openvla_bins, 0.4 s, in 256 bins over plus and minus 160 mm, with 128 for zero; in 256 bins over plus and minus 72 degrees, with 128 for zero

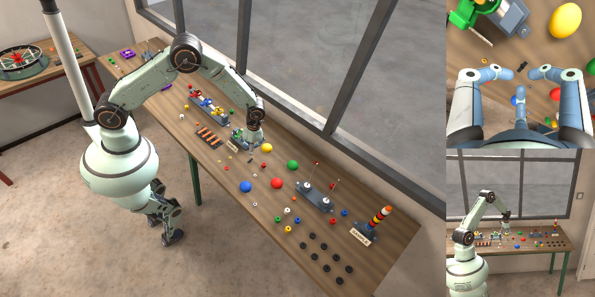R 131 2 1229, 0 64 77, 80 46 -38, 27, tips 0 -22 132, 19 10 133, -18 11 133. Base. Camera 1021, 0 -64 -76

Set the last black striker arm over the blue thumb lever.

135 147 131 128 130 130 49 128 128 128 128 128 128 128 128 128 128 128 128
